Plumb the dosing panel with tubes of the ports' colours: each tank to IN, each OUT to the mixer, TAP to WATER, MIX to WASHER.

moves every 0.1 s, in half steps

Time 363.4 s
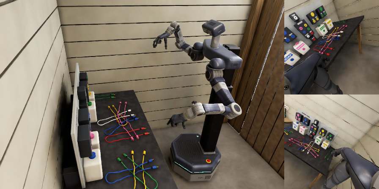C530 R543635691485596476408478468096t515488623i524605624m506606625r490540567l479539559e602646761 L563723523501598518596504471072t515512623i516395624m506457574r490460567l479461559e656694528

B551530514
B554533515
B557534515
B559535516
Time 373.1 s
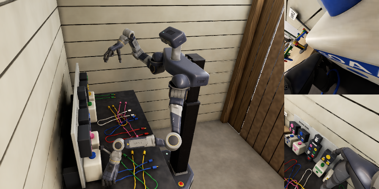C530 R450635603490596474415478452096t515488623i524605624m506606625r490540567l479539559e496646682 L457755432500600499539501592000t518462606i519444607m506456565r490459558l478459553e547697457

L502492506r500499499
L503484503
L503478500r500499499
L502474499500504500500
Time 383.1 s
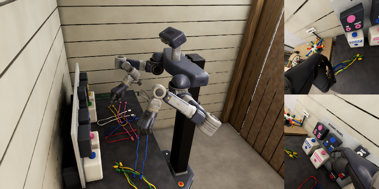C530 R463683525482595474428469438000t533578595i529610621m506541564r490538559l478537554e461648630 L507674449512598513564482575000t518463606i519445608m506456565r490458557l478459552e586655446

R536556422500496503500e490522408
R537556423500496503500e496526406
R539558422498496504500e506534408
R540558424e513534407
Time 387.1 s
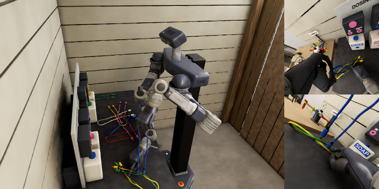C530 R493754455476592471440462429000t533578594i529610622m506541564r490538559l478537554e502684559 L507667448509599511564486575000t519462607i522445608m506455563r490457556l478458551e585651445

L501468502497500503500
Ri499498500 L500466500497500503500e500480500
Ri500501499e505494493 L502466499497500503500e511466507
R501496502i500502499 L502466499495500504500e516460510
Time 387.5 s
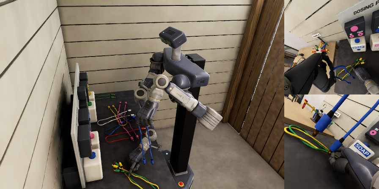C530 R492754455476593471440462429000t533578594i529608622m506541564r490538559l478537554e502684558 L506659447507599509564489576000t519462607i522445608m506455563r490457556l478458551e585646446

L501470502e512468508
L503476503497500503500
L501480502
hold
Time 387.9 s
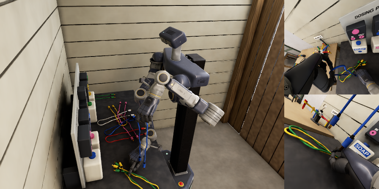C530 R493754455476593471440462429000t533578594i529610621m506541564r490538559l478537554e502683558 L506654447505600507564492576000t519462607i522445608m506455563r490457556l478458551e586641447

hold
hold
L503498503
hold
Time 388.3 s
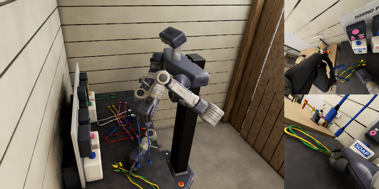C530 R493754455476593471440462429000t533578594i529610621m506541564r490538559l478537554e502683558 L506655447505600507564491576000t519462607i522445608m506455563r490457556l478458551e586641447

R501498504
L501498504
R501498504
hold
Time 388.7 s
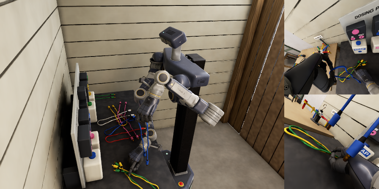C530 R493754455476593471440462429000t533578594i529610621m506541564r490538559l478537554e502683558 L506655447505600507564491576000t519462607i522445608m506455563r490457556l478458551e586640447

hold
hold
hold
hold
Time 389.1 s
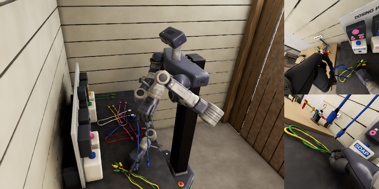C530 R493754455476593471440462429000t533578594i529610621m506541564r490538559l478537554e502683558 L506655447505600507564491576000t519462607i522445608m506455563r490457556l478458551e586640447

hold
hold
hold
hold
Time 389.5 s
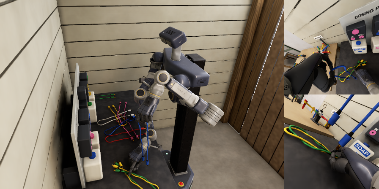C530 R493754455476593471440462429000t533578594i529610621m506541564r490538559l478537554e502683558 L506655447505600507564491576000t519462607i522445608m506455563r490457556l478458551e586640447

hold
hold
hold
hold
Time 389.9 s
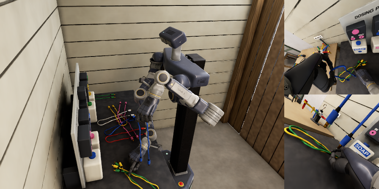C530 R493754455476593471440462429000t533578594i529610621m506541564r490538559l478537554e502683558 L506655447505600507564491576000t519462607i522445608m506455563r490457556l478458551e586640447

hold
hold
hold
hold
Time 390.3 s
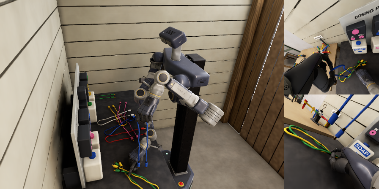C530 R493754455476593471440462429000t533578594i529610621m506541564r490538559l478537554e502683558 L506655447505600507564491576000t519462607i522445608m506455563r490457556l478458551e586640447

hold
hold
hold
hold
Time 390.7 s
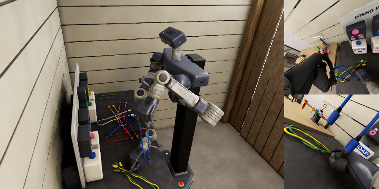C530 R493754455476593471440462429000t533578594i529610621m506541564r490538559l478537554e502683558 L506655447505600507564491576000t519462607i522445608m506455563r490457556l478458551e586640447

hold
hold
hold
hold
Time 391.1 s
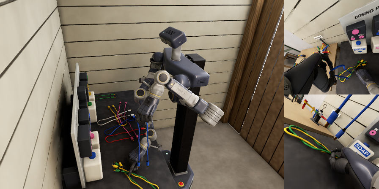C530 R493754455476593471440462429000t533578594i529610621m506541564r490538559l478537554e502683558 L506655447505600507564491576000t519462607i522445608m506455563r490457556l478458551e586640447

hold
hold
hold
hold
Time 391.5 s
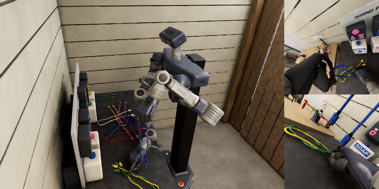C530 R493754455476593471440462429000t533578594i529610621m506541564r490538559l478537554e502683558 L506655447505600507564491576000t519462607i522445608m506455563r490457556l478458551e586640447

hold
hold
hold
hold
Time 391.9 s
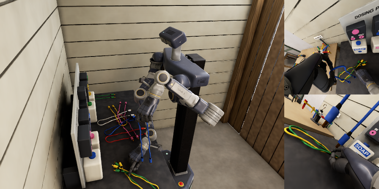C530 R493754455476593471440462429000t533578594i529610621m506541564r490538559l478537554e502683558 L506655447505600507564491576000t519462607i522445608m506455563r490457556l478458551e586640447

hold
hold
hold
hold
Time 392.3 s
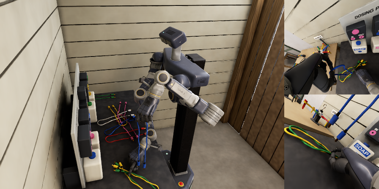C530 R493754455476593471440462429000t533578594i529610621m506541564r490538559l478537554e502683558 L506655447505600507564491576000t519462607i522445608m506455563r490457556l478458551e586640447

hold
hold
hold
hold
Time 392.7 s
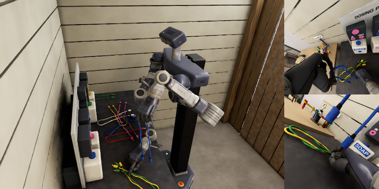C530 R493754455476593471440462429000t533578594i529610621m506541564r490538559l478537554e502683558 L506655447505600507564491576000t519462607i522445608m506455563r490457556l478458551e586640447

hold
hold
hold
hold
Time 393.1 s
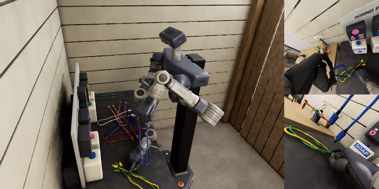C530 R493754455476593471440462429000t533578594i529610621m506541564r490538559l478537554e502683558 L506655447505600507564491576000t519462607i522445608m506455563r490457556l478458551e586640447

hold
hold
hold
hold
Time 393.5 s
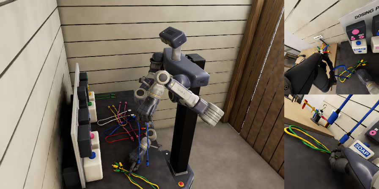C530 R493754455476593471440462429000t533578594i529610621m506541564r490538559l478537554e502683558 L506655447505600507564491576000t519462607i522445608m506455563r490457556l478458551e586640447

hold
hold
hold
R491492502503502497500
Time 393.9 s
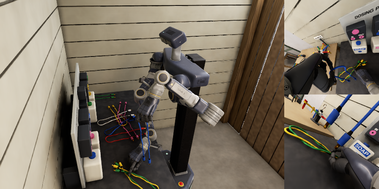C530 R493754455476593471440463429000t533578594i529610621m506541564r490538559l478537554e502683558 L506655447505600507564491576000t519462607i522445608m506455563r490457556l478458551e586640447

R482484500506502495500
R470482502508500493500
R462486508508500493500
R461496515
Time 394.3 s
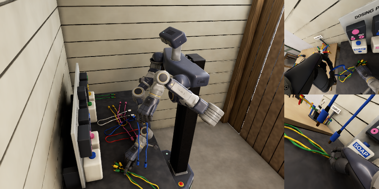C530 R485751456480595476438469428000t533578594i529610621m506541564r490538559l478537554e498681559 L506655447505600507564491576000t519462607i522445608m506455563r490457556l478458551e586640447

R464508520
R479518515
R493522511
R507518518
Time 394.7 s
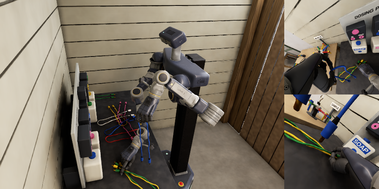C530 R481755459480595476438469428000t533578594i529610621m506541564r490538559l478537554e496683562 L506655447505600507564491576000t519462607i522445608m506455563r490457556l478458551e586640447

R519512528e486502512
R525506539
R533502545
R539500548
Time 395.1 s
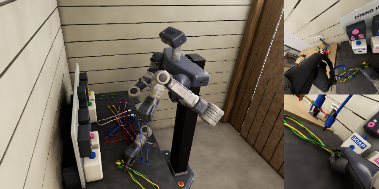C530 R487756467480595476438469428000t533578594i529612620m506541564r490538559l478537554e491684566 L506655447505600507564491576000t519462607i522445608m506455563r490457556l478458551e586640447

R544500549i499497502
R549500548e485504516
R550500546i499496502
R552500542503500500500
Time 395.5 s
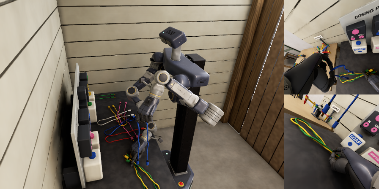C530 R497756477480595476438469428000t533578594i528611621m506541564r490538559l478537554e487686571 L506655447505600507564491576000t519462607i522445608m506455563r490457556l478458551e586641447

R557500538i500496501
R558502534e509508498
R560502530i501496501e513508494
R560502527e516510491 L503498503
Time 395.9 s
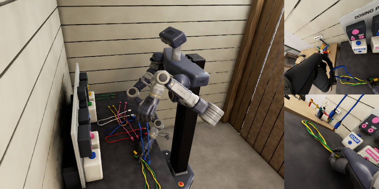C530 R508756483480595476438469428000t533578594i528610621m506541564r490538559l478537554e488688571 L506654447505600507564491576000t519462607i522445608m506455563r490457556l478458551e586640447

R562500523e519510489
R561500519e522508486
R556500516e524508485
R535496507
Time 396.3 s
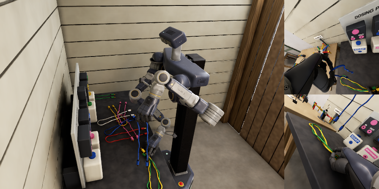C530 R520756487480595477438469428000t533578594i529610621m506541564r490538559l478537554e492690569 L506655447505600507564491576000t519462607i522445608m506455563r490457556l478458551e586641447

R516490497
R493476492500498500500
R479460491500496500500i500501500
R473448497500494500500i500502499
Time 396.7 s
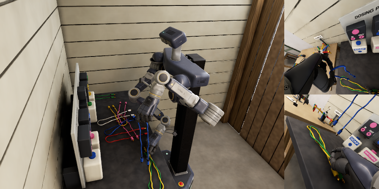C530 R519750485480595477439469427000t533578594i529608622m506541564r490538559l478537554e491688569 L506655447505600507564491576000t519462607i522445608m506455563r490457556l478458551e586640447

R476442500500494500500i500502499e467466510
R480452501500496500500e474470506
R487466500500496500500i500501500e481480506
R496482501
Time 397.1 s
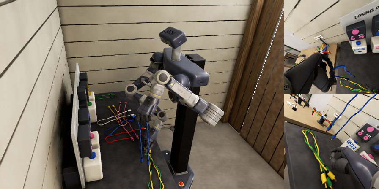C530 R515741485482595476442470424000t533578594i529610621m506541564r490538559l478537554e485682571 L506655447505600507564491576000t519462607i522445608m506455563r490457556l478458551e586641447

hold
hold
hold
hold
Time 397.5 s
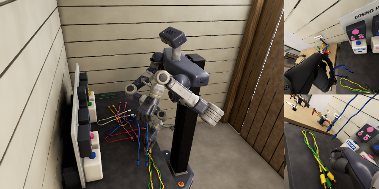C530 R515741485482595476442470424000t533578594i529610621m506541564r490538559l478537554e485682571 L506655447505600507564491576000t519462607i522445608m506455563r490457556l478458551e586640447

hold
hold
hold
hold
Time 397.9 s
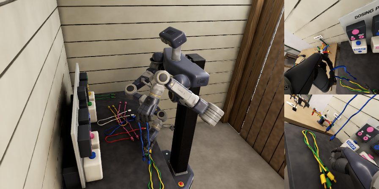C530 R515741485482595476442470424000t533578594i529610621m506541564r490538559l478537554e485682571 L506655447505600507564491576000t519462607i522445608m506455563r490457556l478458551e586640447

hold
hold
hold
hold
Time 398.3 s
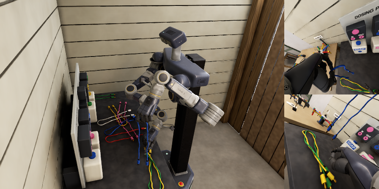C530 R515741485482595476442470424000t533578594i529610621m506541564r490538559l478537554e485682571 L506655447505600507564491576000t519462607i522445608m506455563r490457556l478458551e586640447

hold
hold
hold
hold
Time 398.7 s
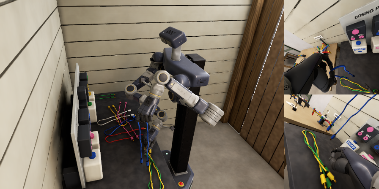C530 R515741485482595476442470424000t533578594i529610621m506541564r490538559l478537554e485682571 L506655447505600507564491576000t519462607i522445608m506455563r490457556l478458551e586640447

hold
hold
hold
hold
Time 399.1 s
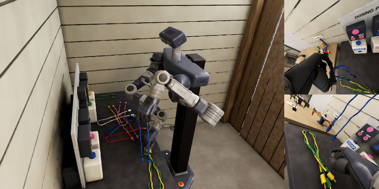C530 R515741485482595476442470424000t533578594i529610621m506541564r490538559l478537554e485682571 L506655447505600507564491576000t519462607i522445608m506455563r490457556l478458551e586640447

hold
hold
hold
hold
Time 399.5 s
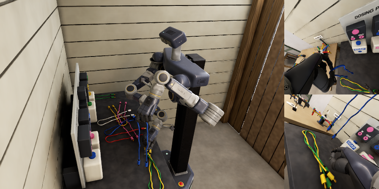C530 R515741485482595476442470424000t533578594i529610621m506541564r490538559l478537554e485682571 L506655447505600507564491576000t519462607i522445608m506455563r490457556l478458551e586640447

hold
hold
hold
hold
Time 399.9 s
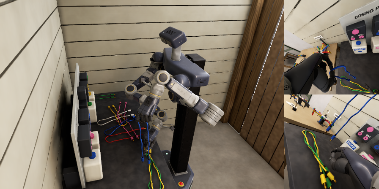C530 R515741485482595476442470424000t533578594i529610621m506541564r490538559l478537554e485682571 L506655447505600507564491576000t519462607i522445608m506455563r490457556l478458551e586640447

hold
hold
hold
hold
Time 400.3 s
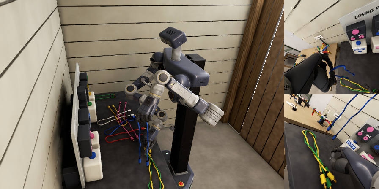C530 R515741485482595476442470424000t533578594i529610621m506541564r490538559l478537554e485682571 L506655447505600507564491576000t519462607i522445608m506455563r490457556l478458551e586640447

hold
hold
hold
hold
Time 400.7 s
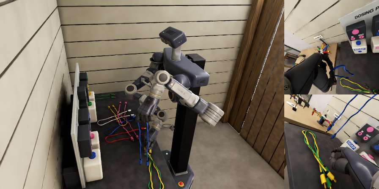C530 R515741485482595476442470424000t533578594i529610621m506541564r490538559l478537554e485682571 L506655447505600507564491576000t519462607i522445608m506455563r490457556l478458551e586640447

hold
hold
hold
hold
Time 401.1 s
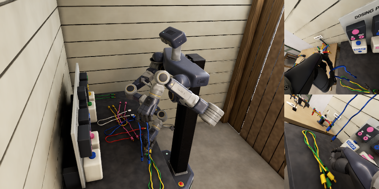C530 R515741485482595476442470424000t533578594i529610621m506541564r490538559l478537554e485682571 L506655447505600507564491576000t519462607i522445608m506455563r490457556l478458551e586640447

hold
hold
hold
hold
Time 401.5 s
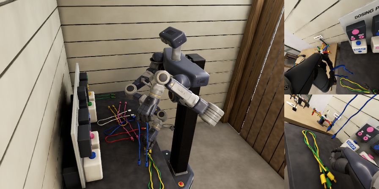C530 R515741485482595476442470424000t533578594i529610621m506541564r490538559l478537554e485682571 L506655447505600507564491576000t519462607i522445608m506455563r490457556l478458551e586640447

hold
hold
hold
hold
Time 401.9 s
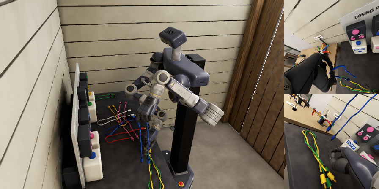C530 R515741485482595476442470424000t533578594i529610621m506541564r490538559l478537554e485682571 L506655447505600507564491576000t519462607i522445608m506455563r490457556l478458551e586640447

hold
hold
hold
hold
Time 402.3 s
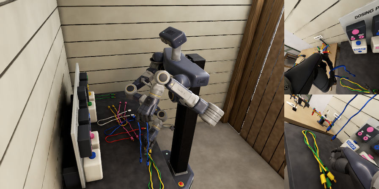C530 R515741485482595476442470424000t533578594i529610621m506541564r490538559l478537554e485682571 L506655447505600507564491576000t519462607i522445608m506455563r490457556l478458551e586640447

hold
hold
hold
hold
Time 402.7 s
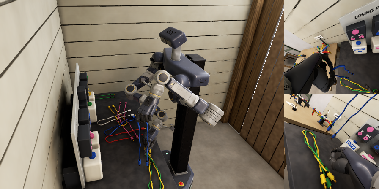C530 R515741485482595476442470424000t533578594i529610621m506541564r490538559l478537554e485682571 L506655447505600507564491576000t519462607i522445608m506455563r490457556l478458551e586640447

hold
hold
hold
hold
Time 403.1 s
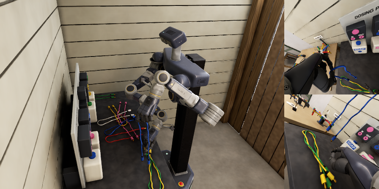C530 R515741485482595476442470424000t533578594i529610621m506541564r490538559l478537554e485682571 L506655447505600507564491576000t519462607i522445608m506455563r490457556l478458551e586640447

hold
hold
R498484507
R493466511499502498500
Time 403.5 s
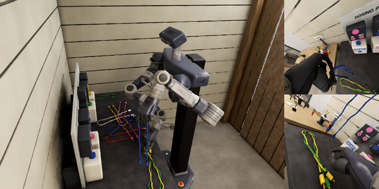C530 R515738485482595476442470424000t533578594i529610621m506541564r490538559l478537554e484682571 L506655447505600507564491576000t519462607i522445608m506455563r490457556l478458551e586640447

R483442520499504498500e475476514
R472424532500506497500e466466521
R463416542500508497500e458464534
R458416549499508496500e456464543
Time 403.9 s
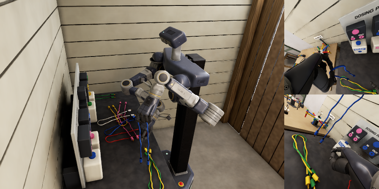C530 R508722492483596476438471428000t533578594i529610621m506541564r490538559l478537554e477675576 L506655447505600507564491576000t519462607i522445608m506455563r490457556l478458551e586640447

R455420555499506496500e456466551
R452422557499506498500e456468559
R451426563499506498500e460468564 L501498504
R452430564500506497500e462464567 L498498504500504500500
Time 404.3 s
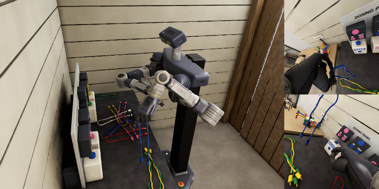C530 R497705505484596476434471431000t533578594i529610621m506541564r490538559l478537554e467668589 L506655447505600507565491576000t519462607i522445608m506455563r490457556l478458551e586640447

R452434567500506497500 L491502511500512500500
R451434569500504497500 L482504516500520500500
R449436573500504497500e479474586 L471506522500528500500
R452440576500506497500e485472587 L467508526498534501500
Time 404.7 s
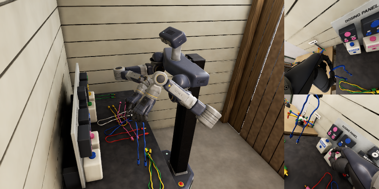C530 R486691520485596476431473433000t533578594i529610621m506541564r490538559l478537554e461662607 L501656450507600506577491563000t519462607i522445608m506455563r490457556l478458551e583643445

R453442577499506498500e490478596 L465510527498538501500
R454444579499506498500e498484596 L465512527500538500500
R454446582500506497500e506488600 L465510527500536500500
R452448583500504497500e516496602 L465510527500536500500
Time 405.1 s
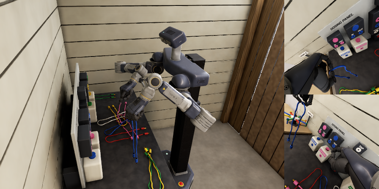C530 R475679538486596476427473437000t533578594i529610621m506541564r490538559l478537554e461658629 L493659456508600504592491539000t519462607i522445608m506455563r490457556l478458551e577646443

R454450584499504498500e524500605 L464508528500538500500
R456454587499506498500e532506602 L464510528501538502500
R458456589499506496500e539512595 L464510526500536503500
R459460590499506496500e547516589 L467510526498536501500
